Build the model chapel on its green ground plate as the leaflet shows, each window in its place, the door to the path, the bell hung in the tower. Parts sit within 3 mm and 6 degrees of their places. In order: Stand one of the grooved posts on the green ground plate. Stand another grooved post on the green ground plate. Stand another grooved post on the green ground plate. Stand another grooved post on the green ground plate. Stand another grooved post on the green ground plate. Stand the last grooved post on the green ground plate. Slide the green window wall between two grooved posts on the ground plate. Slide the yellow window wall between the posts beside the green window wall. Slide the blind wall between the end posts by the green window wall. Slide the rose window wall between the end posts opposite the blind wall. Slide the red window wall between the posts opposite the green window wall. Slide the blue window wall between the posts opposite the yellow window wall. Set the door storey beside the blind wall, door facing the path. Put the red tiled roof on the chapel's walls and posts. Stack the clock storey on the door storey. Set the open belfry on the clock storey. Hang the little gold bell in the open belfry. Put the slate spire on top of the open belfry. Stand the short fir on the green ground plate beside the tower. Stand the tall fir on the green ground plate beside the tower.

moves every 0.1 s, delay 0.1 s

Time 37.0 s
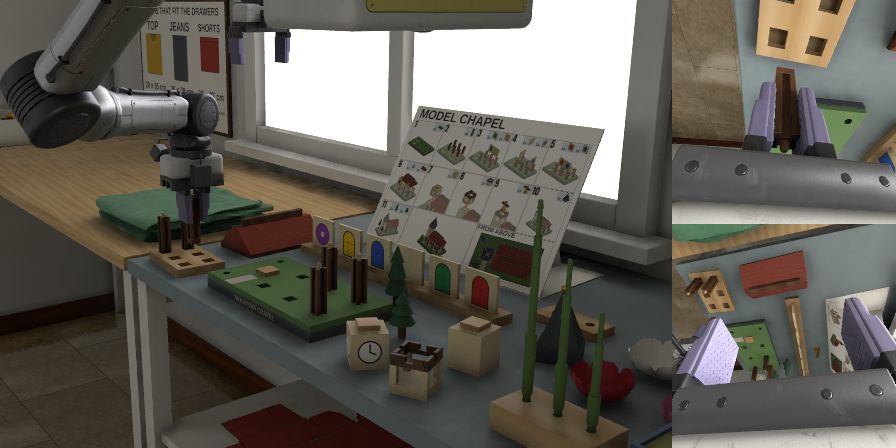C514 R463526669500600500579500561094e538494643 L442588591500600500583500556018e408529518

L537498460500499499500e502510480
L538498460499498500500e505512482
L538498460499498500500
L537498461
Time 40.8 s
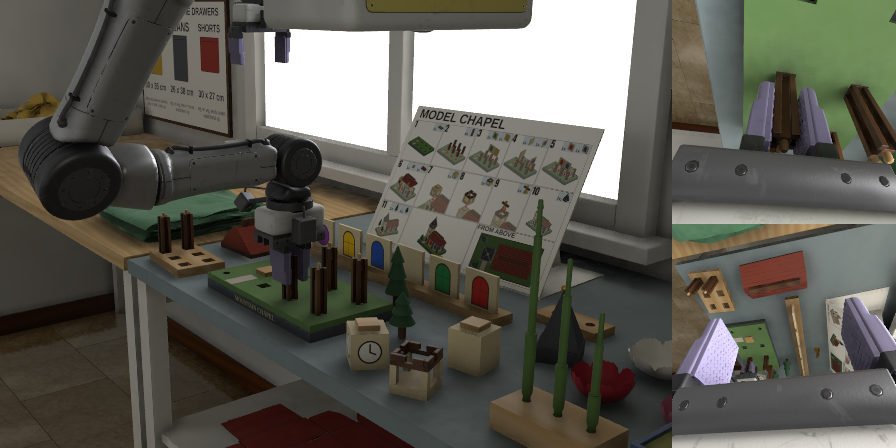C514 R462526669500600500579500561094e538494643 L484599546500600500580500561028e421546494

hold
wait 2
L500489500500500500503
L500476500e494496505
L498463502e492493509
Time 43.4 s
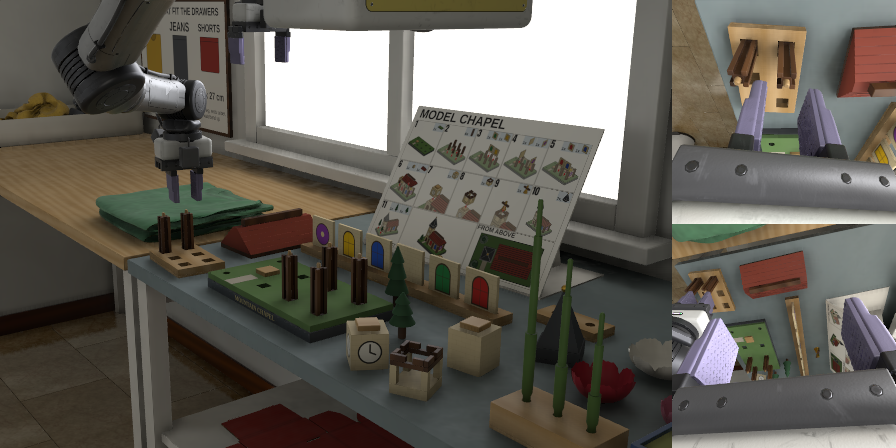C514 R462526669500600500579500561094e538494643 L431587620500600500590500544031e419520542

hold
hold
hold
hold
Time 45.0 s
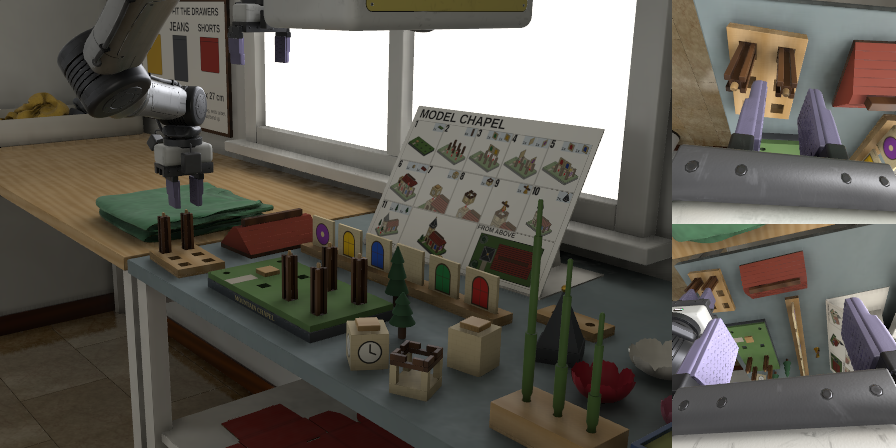C514 R462526669500600500579500561094e538494643 L431588620500600500585500553031e420521542

hold
hold
L501508500
L501517500
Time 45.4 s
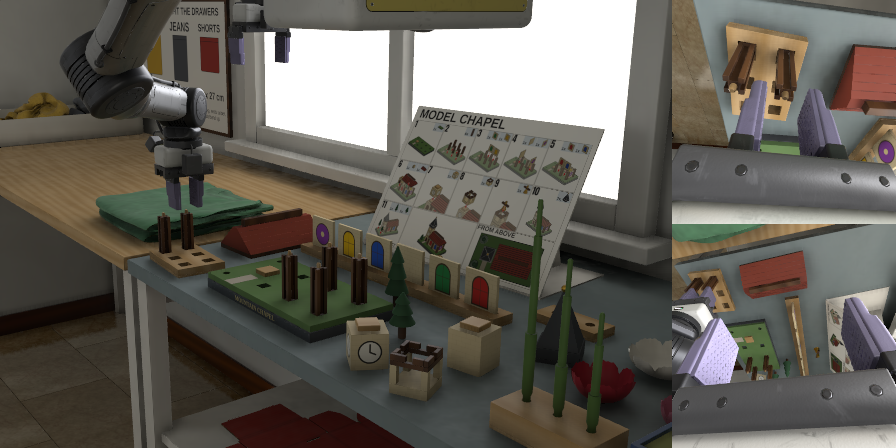C514 R462526669500600500579500561094e538494643 L431589621500600500584500555031e421522542

L501523500
L500525500
L500521500
L501514500
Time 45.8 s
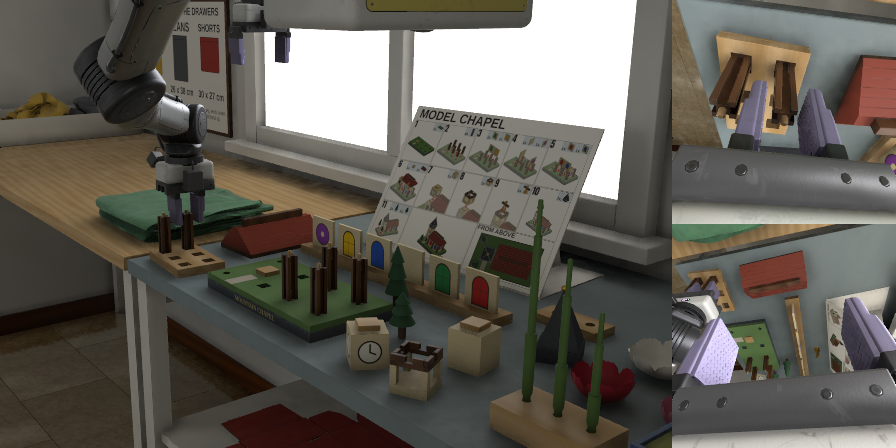C514 R462526669500600500579500561094e538494643 L432599621500600500584500555031e427524544

L500507500
hold
hold
hold
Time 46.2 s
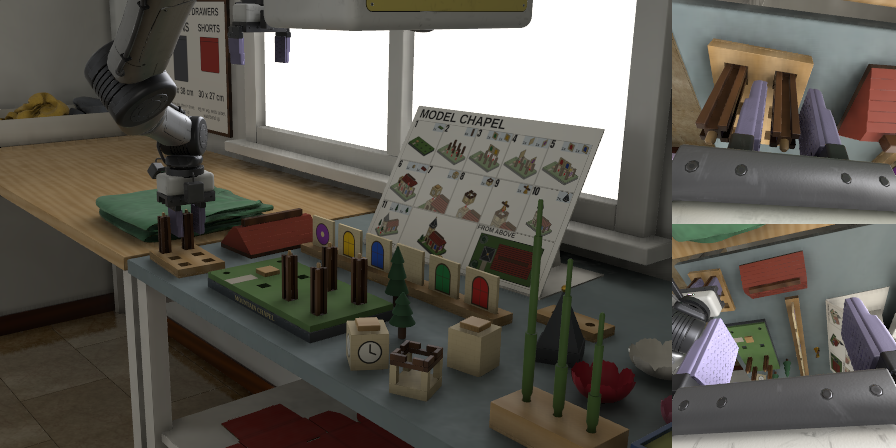C514 R462526669500600500579500561094e538494643 L432601621500600500584500555031e428525545

L499500500500500500469
hold
hold
hold
hold
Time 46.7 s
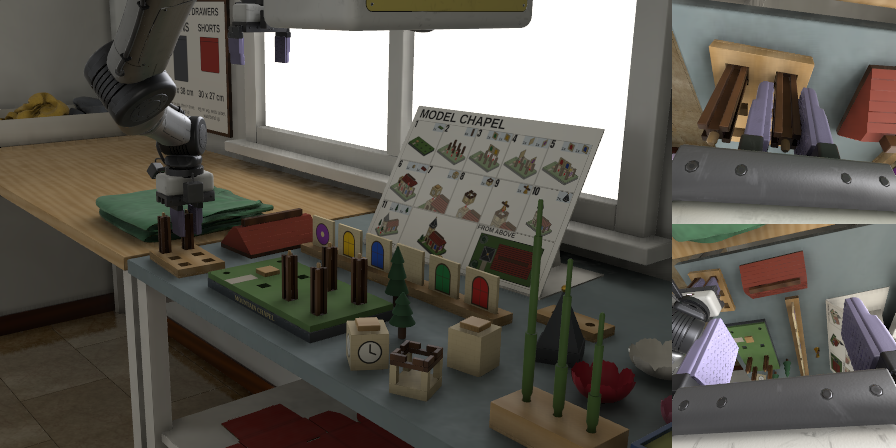C514 R462526669500600500579500561094e538494643 L432601621500600500584500555018e428525545

hold
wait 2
L500490500
L502480500
L507471495
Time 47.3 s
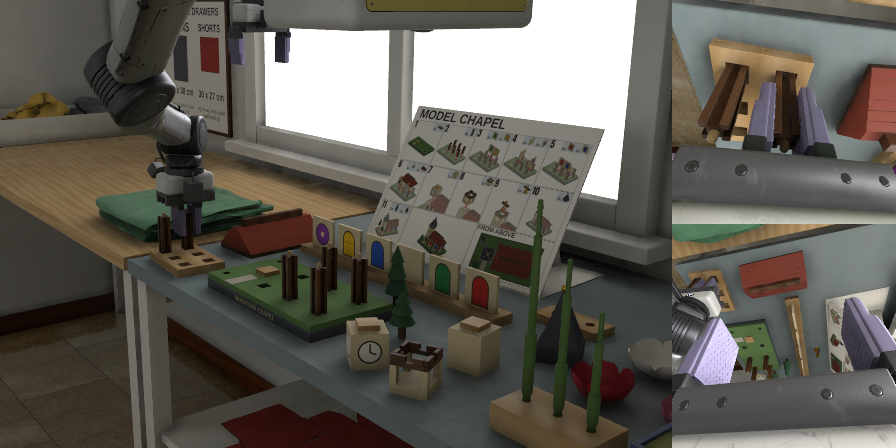C514 R463526669500600500579500561094e538494643 L432599621500600500584500555018e425524544

L516469486e476498484
L528479474500499500500e479504479
L538491466499498499500
L544498462
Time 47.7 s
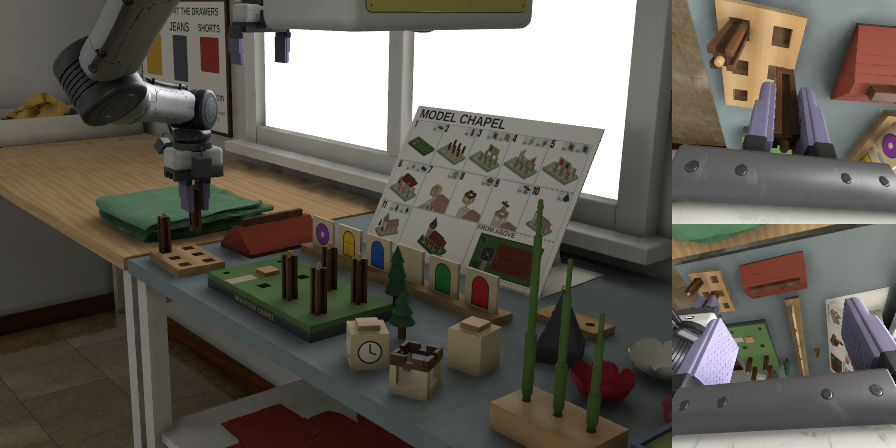C514 R462526669500600500579500561094e538494643 L440588613499600501583500556018e417526535

L544499462499499500500
L543498462500498500500
L543498461e504515482
L544498462499498500500e506514485
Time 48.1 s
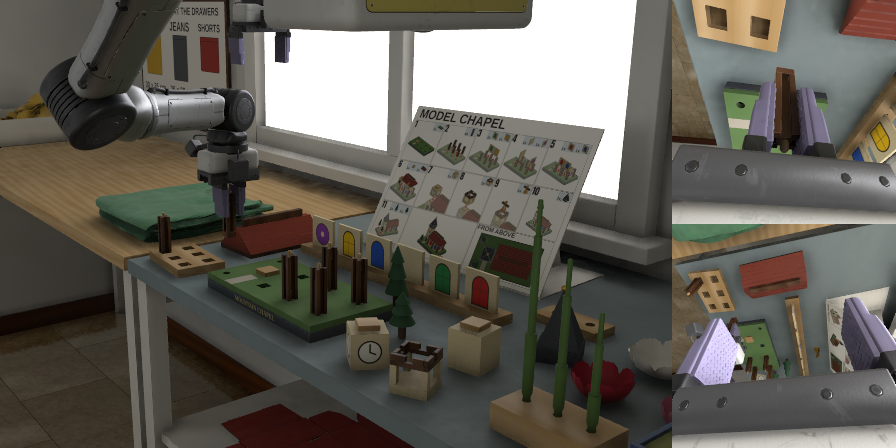C514 R462526669500600500579500561094e538494643 L459587597500600501582500558018e418533526

L543498463e509514487
L544498463499499500500e512515487
L542499463500499499500e514515488
L536503468
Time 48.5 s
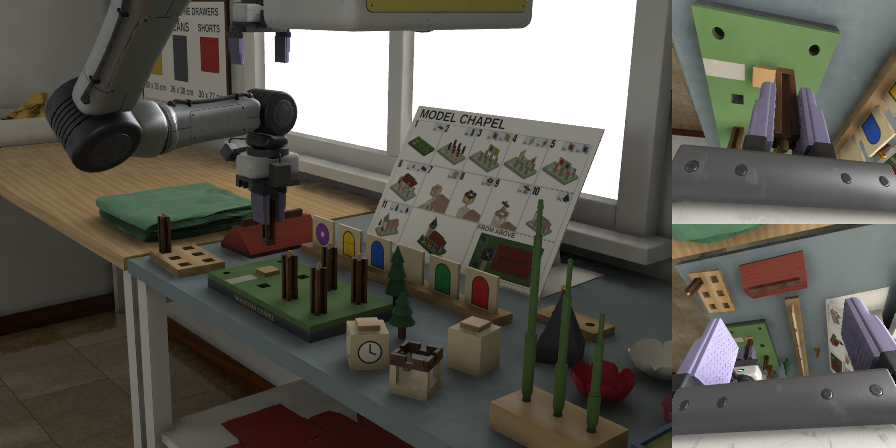C514 R462526669500600500579500561094e538494643 L478586581500600500581500559018e423539520

L528508475500499500500
L517512485
L507513495
L501509499
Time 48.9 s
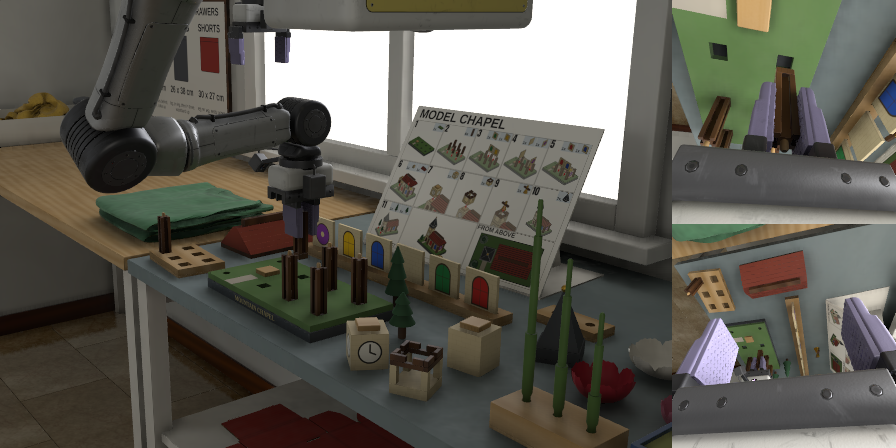C514 R463526669500600500579500561094e538494643 L488590572500600500580500560018e427543517

hold
hold
hold
L500507501
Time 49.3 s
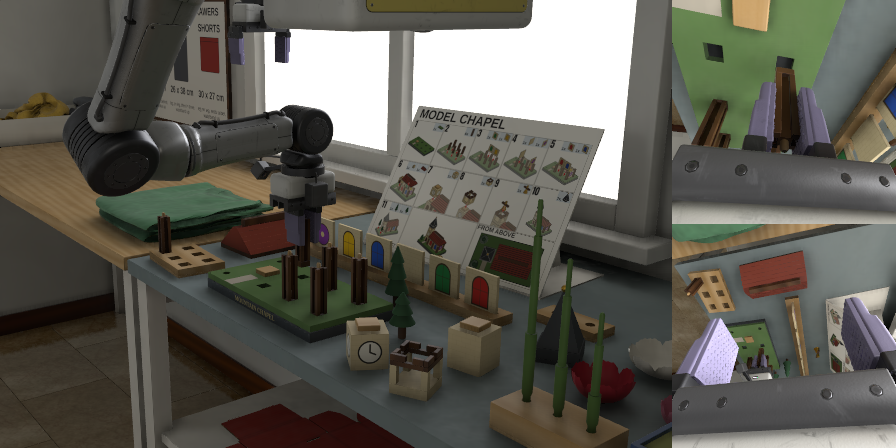C514 R462526669500600500579500561094e538494643 L488591572500600500580500560018e427543517

L500514501
L500513500
L500508499
L499506500
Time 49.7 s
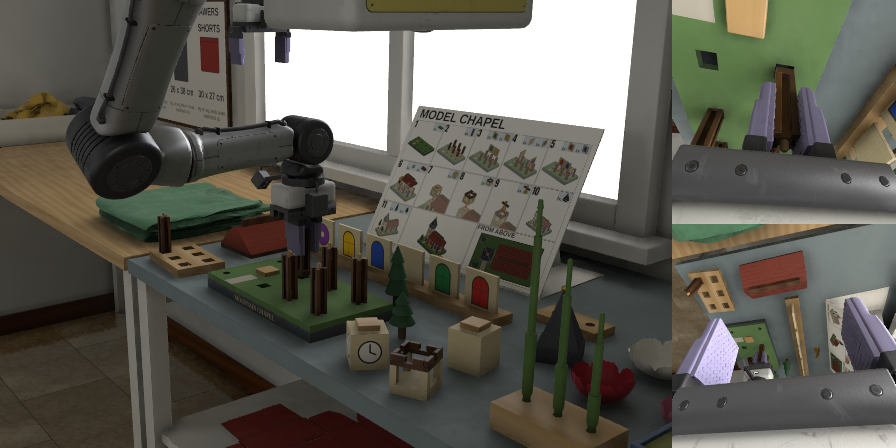C514 R463526669500600500579500561094e538494643 L488596572500600500580500560018e428544516

L499506500
L500506500
L500506500
hold
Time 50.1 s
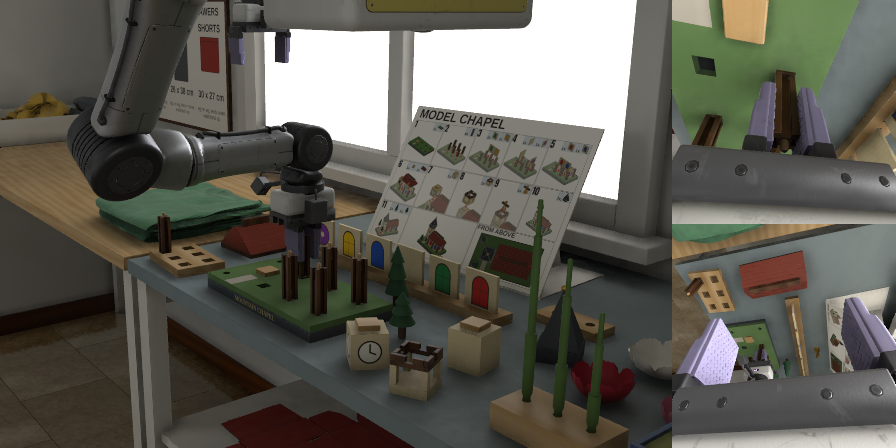C514 R462526669500600500579500561094e538494643 L488598572500600500580500560018e429545515

hold
L500501500500500500510
hold
hold
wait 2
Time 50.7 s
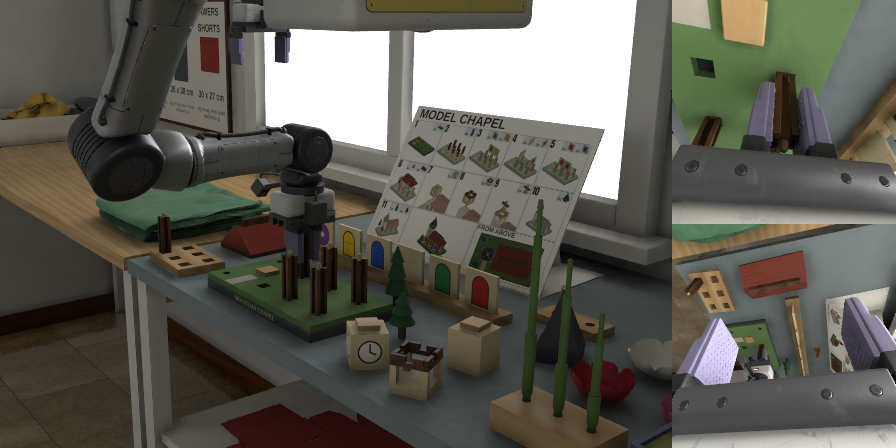C514 R462526669500600500579500561094e538494643 L488599572500600500580500560028e429545515

hold
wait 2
L500489500500500500503
L500477500e493494506
L498464502
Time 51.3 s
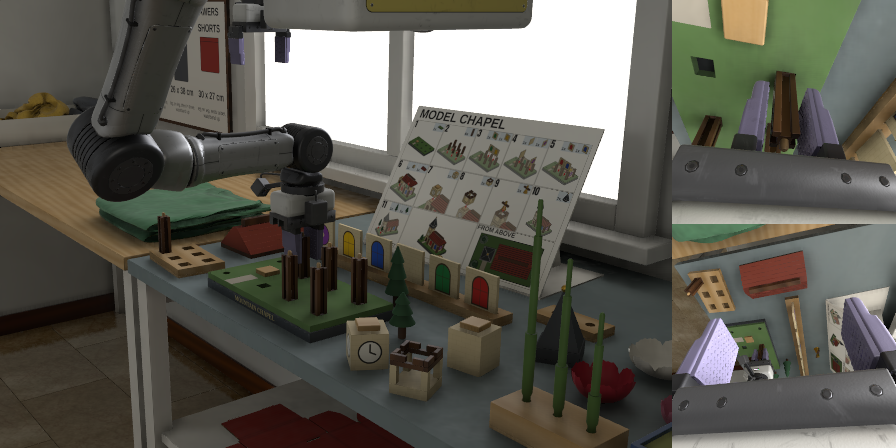C514 R463526669500600500579500561094e538494643 L488597572500600500580500560028e429545516

L493458505
L479469514
L464486523499501500500
L455496529
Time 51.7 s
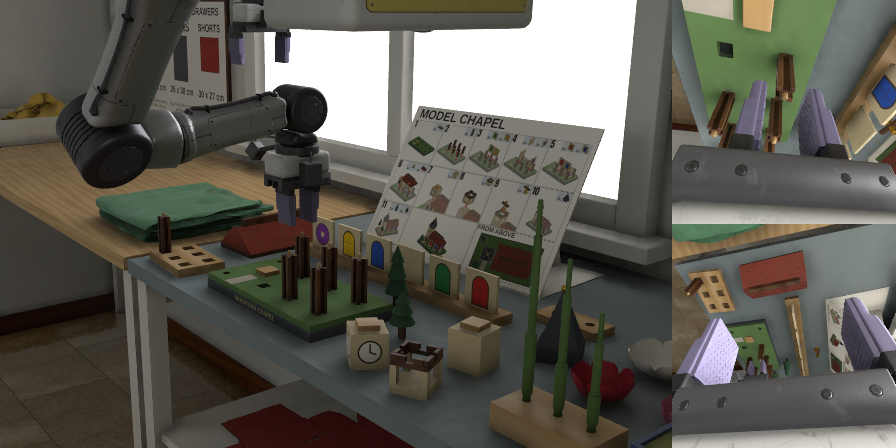C514 R463526669500600500579500561094e538494643 L482582576500600500580500560031e422539520

L454500530500501500500e479482507
L454501530
L453501530500502500500
L454501530
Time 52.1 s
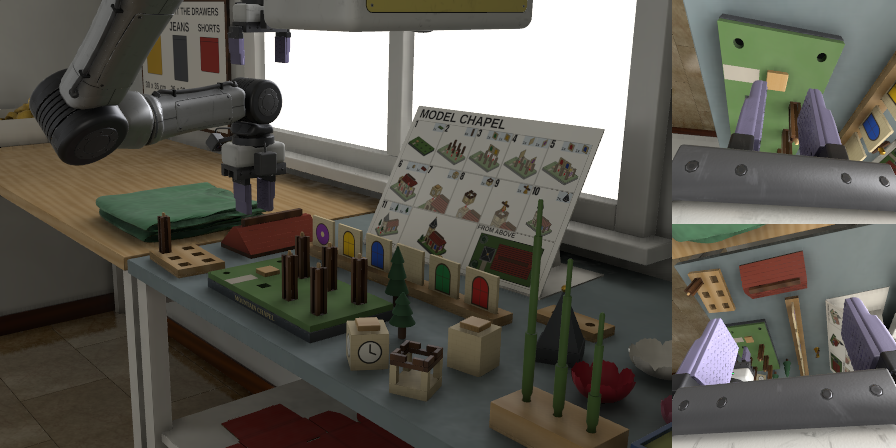C514 R463526669500600500579500561094e538494643 L465582587500600500581500559031e415533522

L455501530500502500500
L454501530
L454500530501501500500
L454500530501501500500e495483516
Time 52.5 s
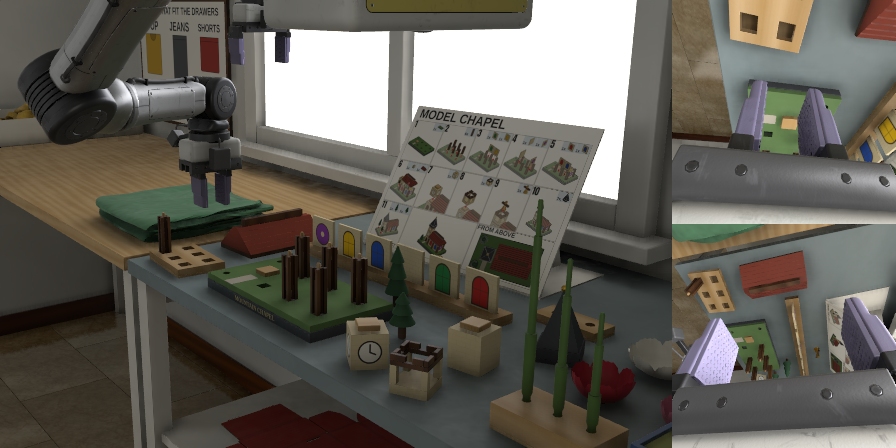C514 R462526669500600500579500561094e538494643 L442582601501600499582500557031e411526527

L456502529
L463506524500501501500
L472512518
L486514509
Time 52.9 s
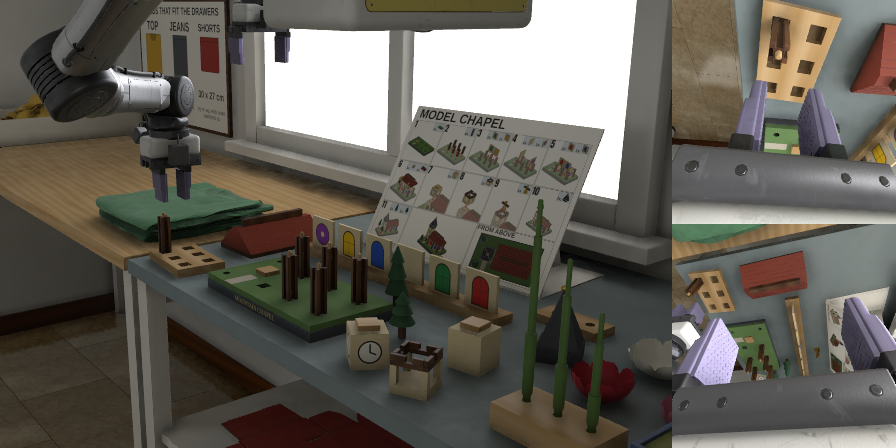C514 R462526669500600500579500561094e538494643 L424584613500600499583500555031e412521535

L495514503
L500509500
hold
hold
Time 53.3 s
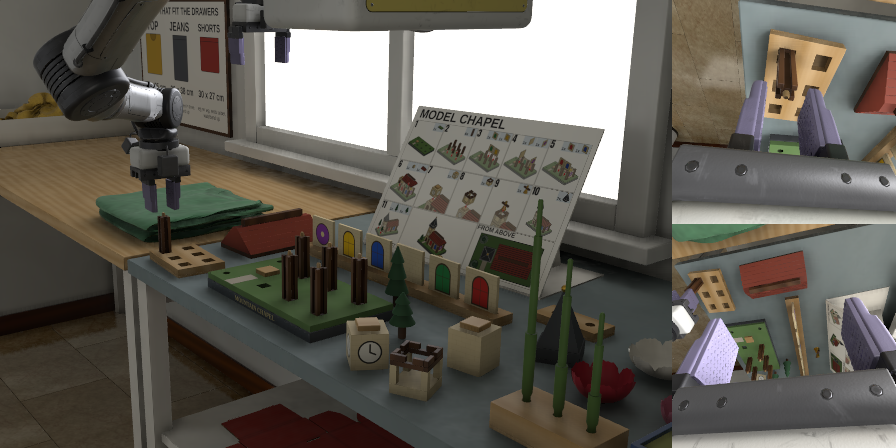C514 R463526669500600500579500561094e538494643 L422588614500600500583500555031e414521536

hold
L501509500
L501517500
L502524500
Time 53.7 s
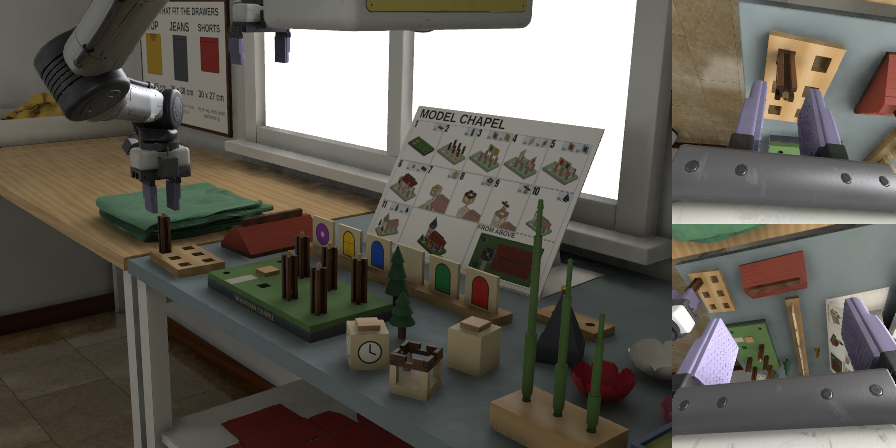C514 R462526669500600500579500561094e538494643 L422591614500600500583500555031e415523536

L501525500
L500521500
L500514500
L500507500
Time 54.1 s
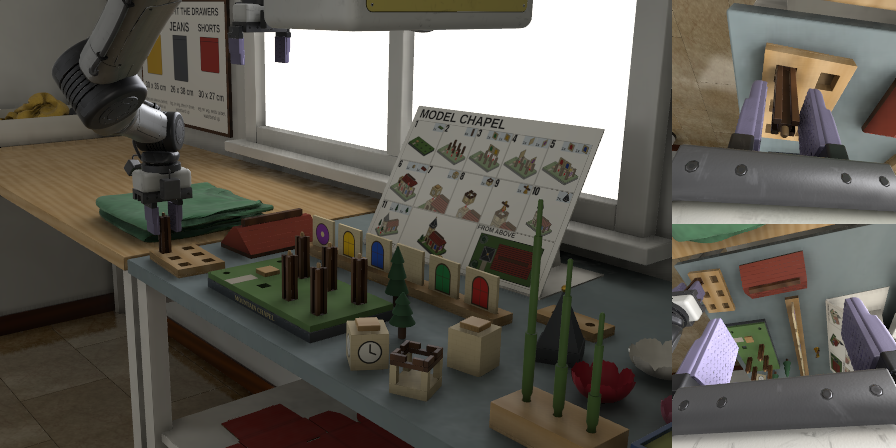C514 R463526669500600500579500561094e538494643 L422600614500600500583500555031e420525538

L500503500
hold
hold
L500500500500501500469
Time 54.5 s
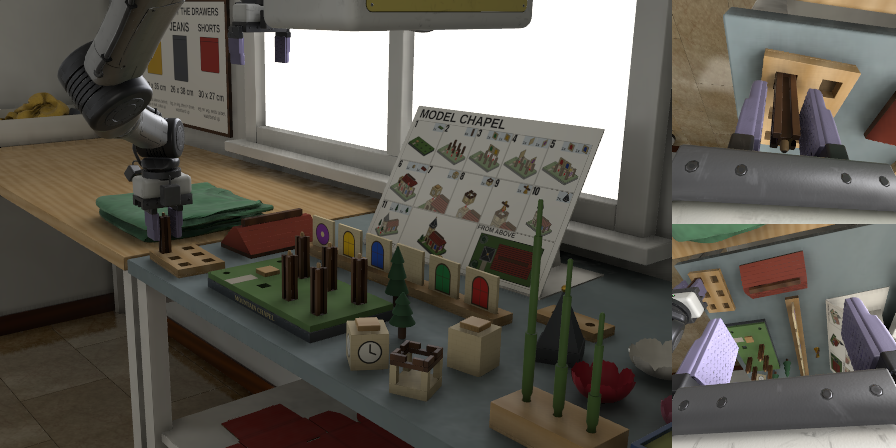C514 R462526669500600500579500561094e538494643 L422602614500600500583500555031e421525539

hold
hold
hold
hold
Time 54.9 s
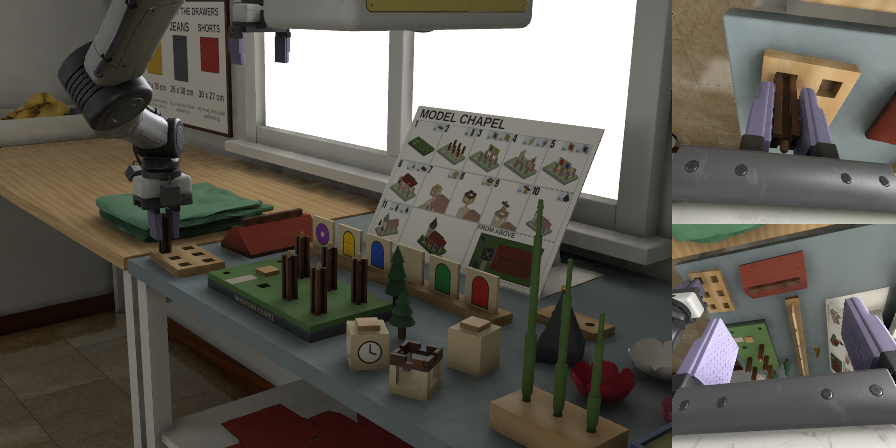C514 R462526669500600500579500561094e538494643 L422602614500600500584500555018e421525539

hold
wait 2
L500490500
L501479499
L506471493500499500500e479493487
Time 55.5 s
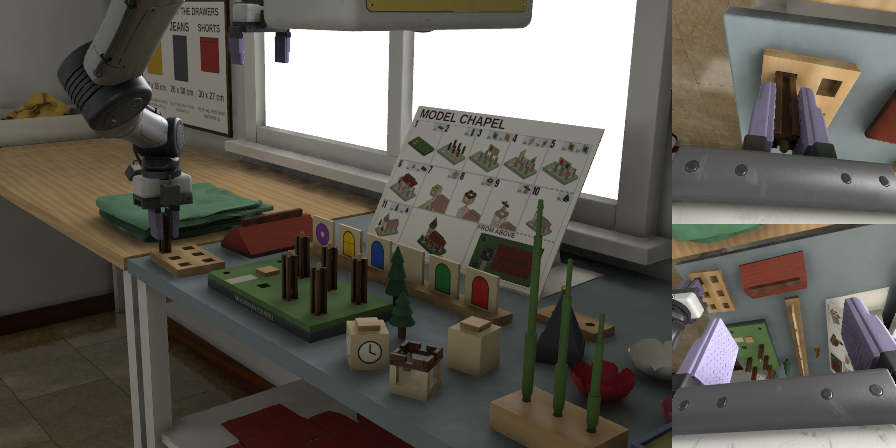C514 R463526669500600500579500561094e538494643 L423600614500600500584500555018e420525538

L514469485
L525479473
L534491463500499499500
L539498458
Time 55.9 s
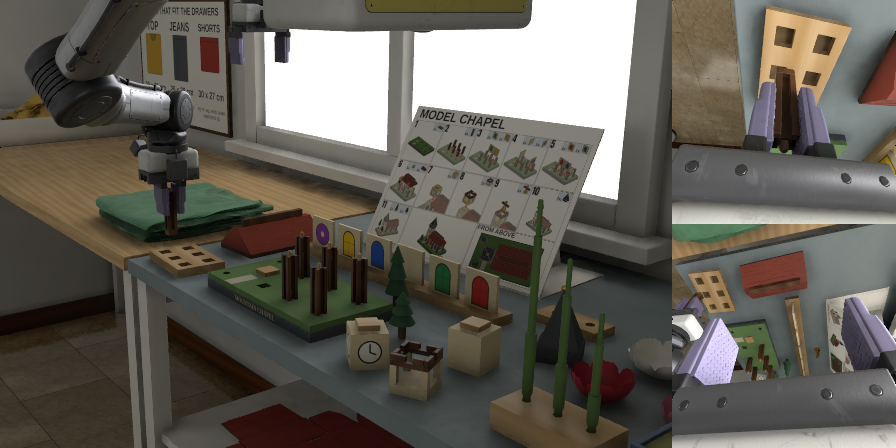C514 R462526669500600500579500561094e538494643 L428588608499600500583500555018e411524530

L539499458499498500500
L539498459499498500500e498512476
L540498458e499511477
L539498457499498500500e502512478
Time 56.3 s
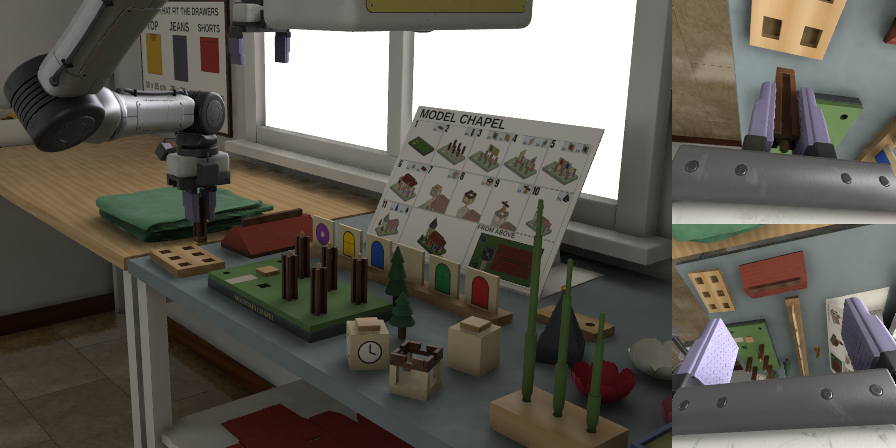C514 R463526669500600500579500561094e538494643 L447587589500600500582500557018e409531515

L539498458e505513479
L539498459e507514481
L538499460500499500500e509514482
L533504465e510513484
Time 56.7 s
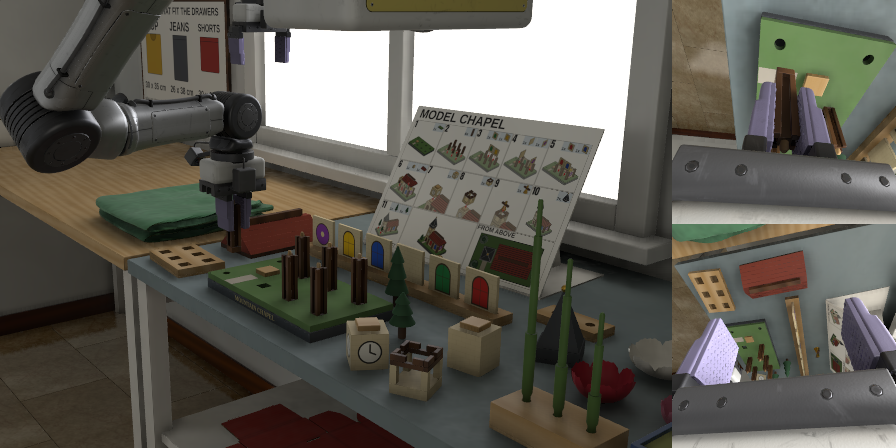C514 R462526669500600500579500561094e538494643 L462586573500600500581500559018e411535509

L525508473500499499500e510511487
L514512485
L505513494
L501509499499500500500
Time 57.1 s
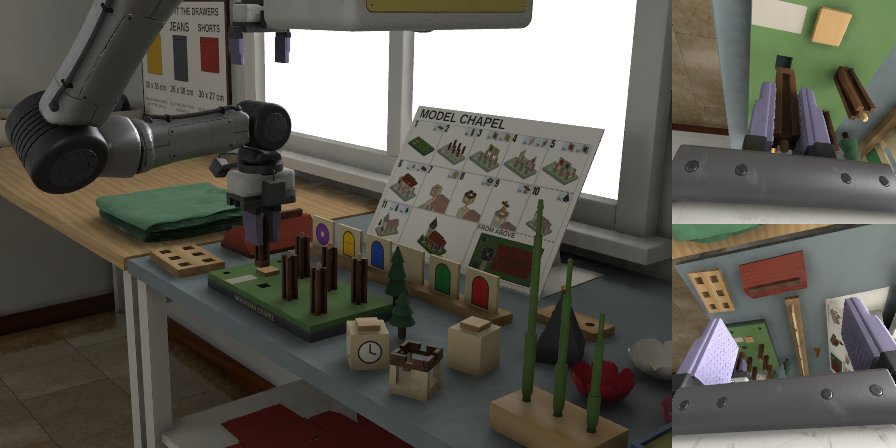C514 R463526669500600500579500561094e538494643 L473590561500600500580500560018e415540503

hold
hold
hold
hold
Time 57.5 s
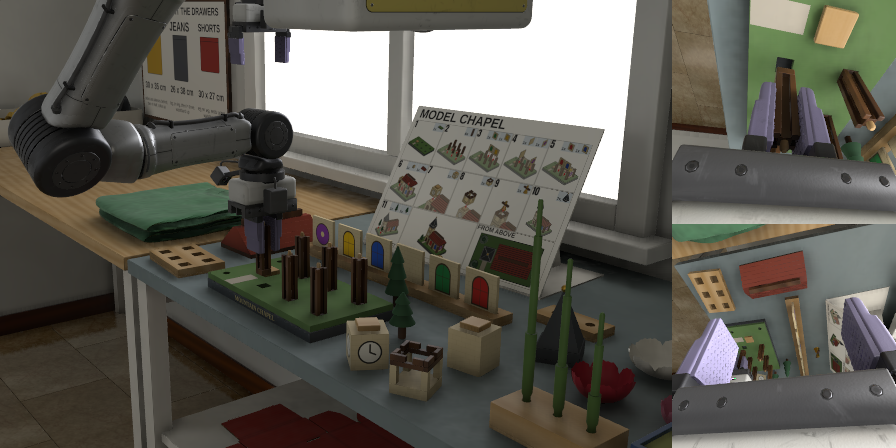C514 R462526669500600500579500561094e538494643 L473591561500600499580500560018e415540503

L500507500
L500513499
L501512499500499500500
L501508500
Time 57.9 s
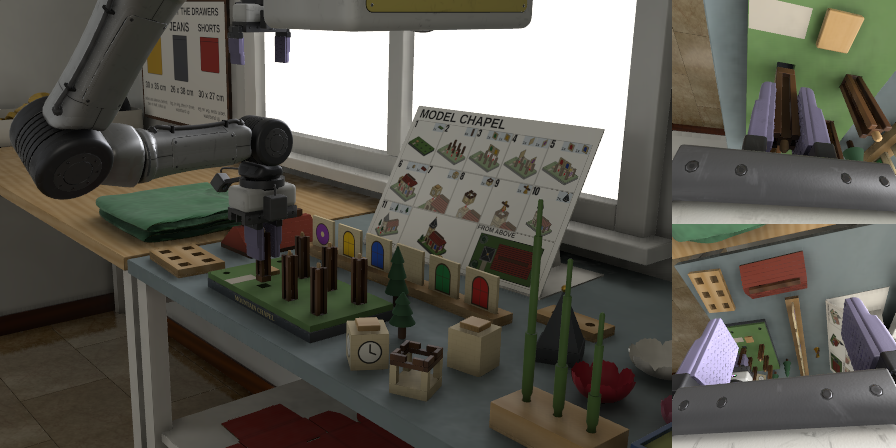C514 R462526669500600500579500561094e538494643 L473595560500600499580500560018e416541502

L500506500
L500506500
L500506499
L500506500
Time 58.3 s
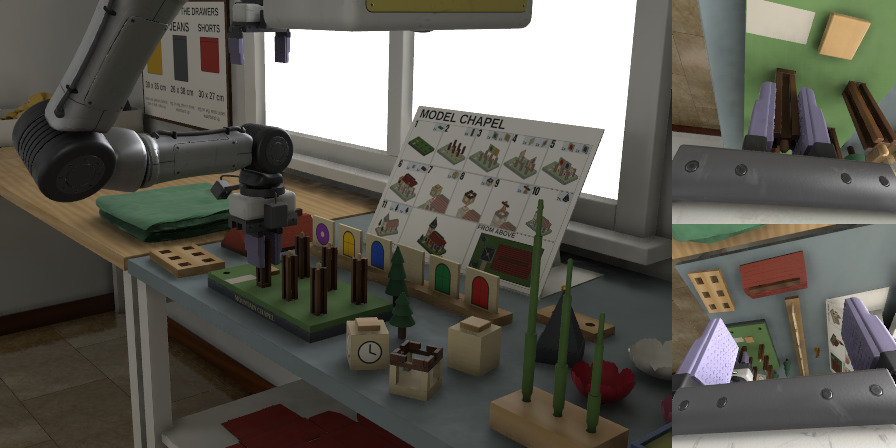C514 R462526669500600500579500561094e538494643 L473597561500600499579500561018e417542502

hold
L500501500
hold
hold
L500500500500500500510
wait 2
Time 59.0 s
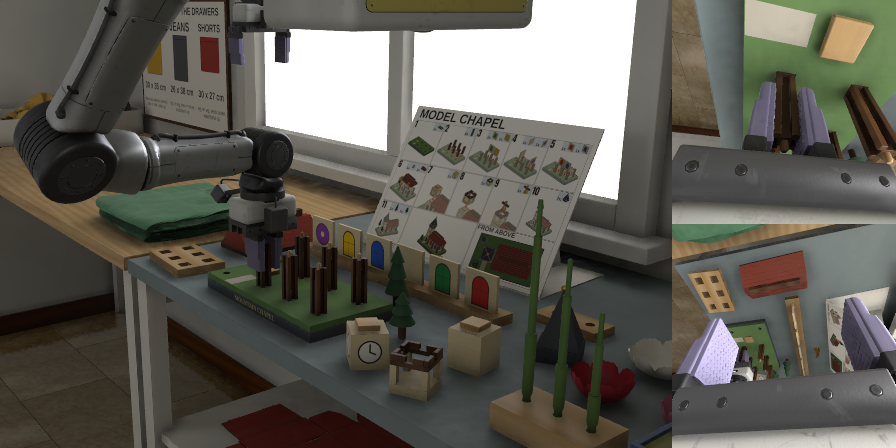C514 R462526669500600500579500561094e538494643 L473599561500600499579500561018e417542502

hold
hold
hold
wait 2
Le495495506
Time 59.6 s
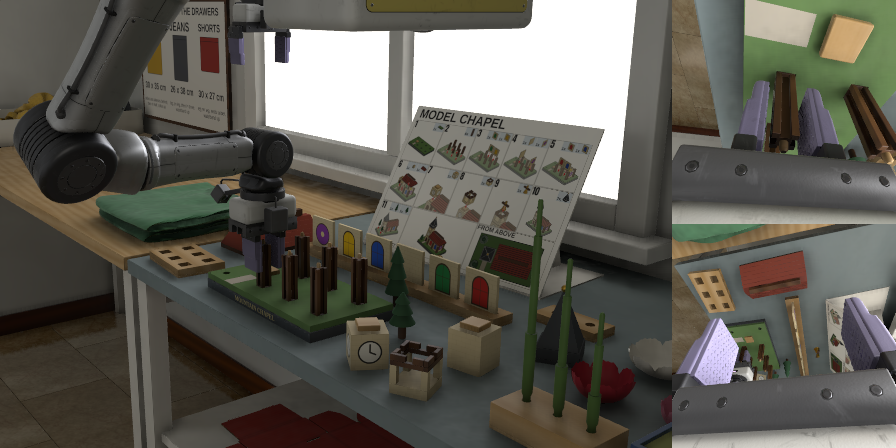C514 R462526669500600500579500561094e538494643 L473599561500600499579500561028e417542502

Le488488515
Le484483521
Le485481523
Le487480523
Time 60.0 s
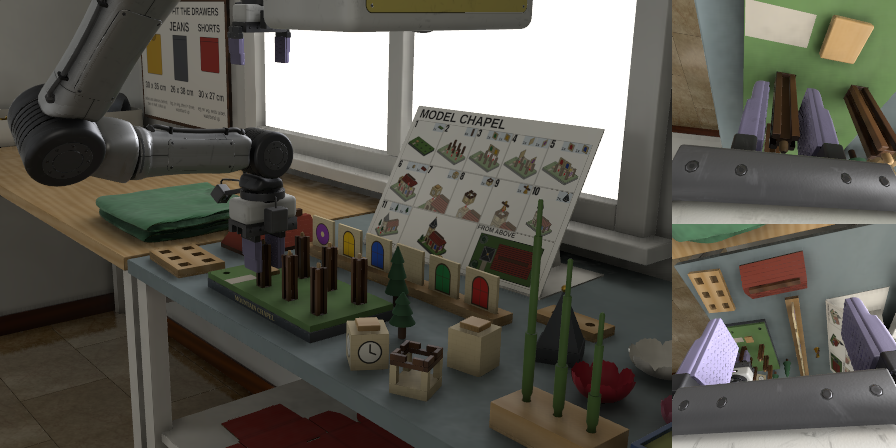C514 R462526669500600500579500561094e538494643 L473599561500600499579500561028e412536509

Le488479524
L500496500e490481521
L499488500e492486512
L500477500e492489506
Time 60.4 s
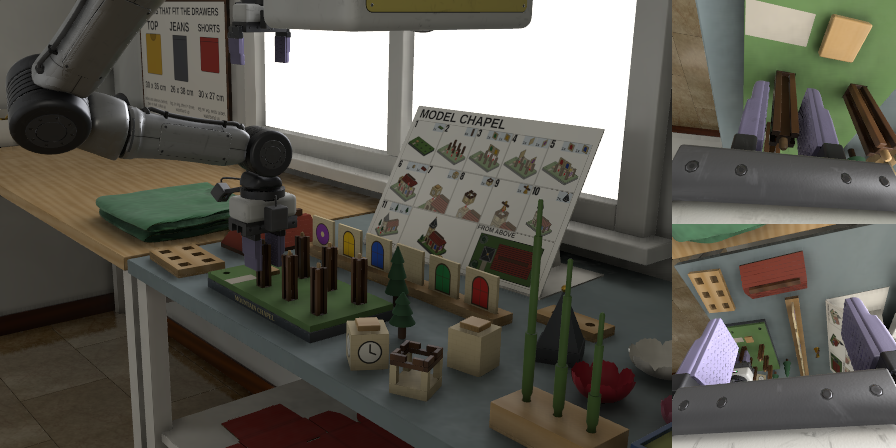C514 R462526669500600500579500561094e538494643 L473596561500600499579500561028e407528517

L500465500e491488505
L506458501e494488509
L517460503e503493517
L531469504e515501524
